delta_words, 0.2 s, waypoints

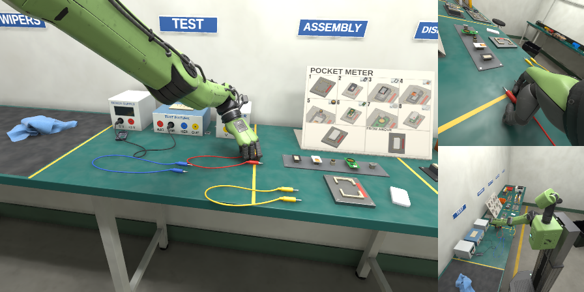R 113 371 675, 19 98 9, 46 -1 -89, 16, tips 17 25 106, 17 68 108, 7 44 74, -10 40 66. Base. Camera 367, 1 44 90, 100 -3 0

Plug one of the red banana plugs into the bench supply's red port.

R down 1 close 1t500500501i499500500m500500500r500500499 B500500500
